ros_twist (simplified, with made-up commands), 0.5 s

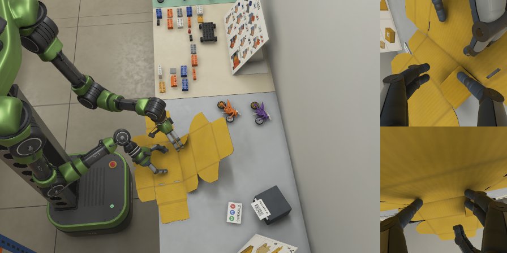R 510 -124 821, 77 4 -64, 2 100 9, 80, tips 0 -49 145, 12 48 146, -12 48 147. L 575 -74 865, 43 -56 -71, -29 66 -69, 52, tips 0 35 145, 12 -34 146, -12 -34 146. Base. Camera 611 -850 2419, 2 49 -87, 100 -8 -3

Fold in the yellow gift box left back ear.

right_twist: {linear: {x: 0.000, y: 0.000, z: 0.000}, angular: {x: 0.00, y: 0.00, z: 0.00}}
right_gripper: {position: 0.077}
right_thumb: {thumb_x: 0.000, thumb_y: 0.001, thumb_z: 0.002}
right_index: {index_x: 0.000, index_y: 0.000, index_z: 0.000}
right_middle: {middle_x: 0.000, middle_y: 0.000, middle_z: 0.000}
left_twist: {linear: {x: -0.050, y: 0.059, z: 0.039}, angular: {x: -0.02, y: 0.00, z: -0.73}}
left_gripper: {position: 0.052}
left_thumb: {thumb_x: 0.000, thumb_y: 0.001, thumb_z: 0.002}
left_index: {index_x: 0.000, index_y: 0.000, index_z: 0.000}
left_middle: {middle_x: 0.000, middle_y: 0.000, middle_z: 0.000}
cmd_vel: {linear: {x: 0.000, y: 0.000}, angular: {z: 0.000}}
